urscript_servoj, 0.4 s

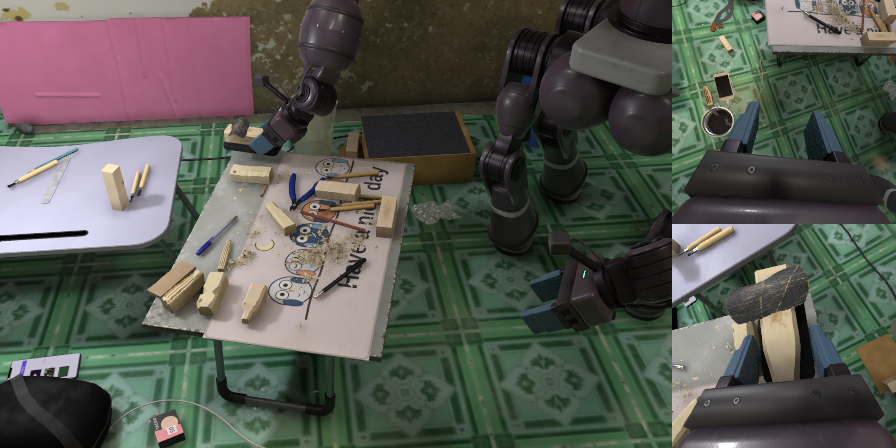R joints 38 59 -35 70 -9 -51 -49, 527 -618 328, 31 -65 -70, -90 -43 -1, 60. L joints 60 43 -32 84 80 -39 119, 698 127 436, 23 -71 -66, -95 -31 -1, 57. Torso joints 6. Camera 1402 362 1169, -57 -51 -64, -65 76 -2
servoj([0.6565, 1.0375, -0.6130, 1.2298, -0.1539, -0.8889, -0.8576]) # right
rq_move(91) # right
servoj([1.0434, 0.7589, -0.5616, 1.4685, 1.3982, -0.6846, 2.0805]) # left
rq_move(101) # left
set_torso([0.006])

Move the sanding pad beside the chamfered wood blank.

servoj([0.7234, 0.9390, -0.6354, 1.0143, -0.2282, -0.7750, -0.8200]) # right
rq_move(108) # right
